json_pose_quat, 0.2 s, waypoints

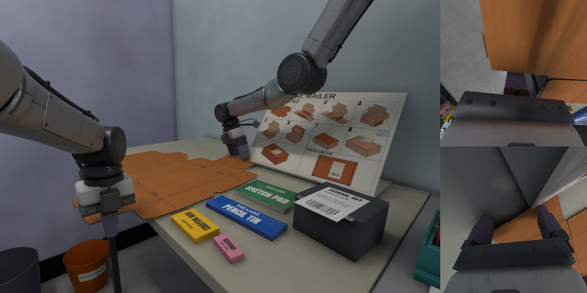R 481 -277 26, -27 -15 -95, -91 37 21, 82. L 366 247 -10, 0 0 -100, -10 -99 0, 0. Base. Camera -85 368 260, 70 -67 -23, -69 -72 1
{"right": {"position": [0.481, -0.277, 0.026], "rotation": [0.156, 0.563, -0.811, -0.018], "gripper": 0.082}, "left": {"position": [0.366, 0.247, -0.010], "rotation": [0.000, -0.999, 0.052, 0.002], "gripper": 0.000}, "base": [0.000, 0.000, 0.000]}

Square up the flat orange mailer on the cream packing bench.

{"right": {"position": [0.477, -0.278, 0.007], "rotation": [0.122, 0.631, -0.766, -0.004], "gripper": 0.078}, "left": {"position": [0.371, 0.248, -0.009], "rotation": [0.000, -0.999, 0.053, -0.001]}}
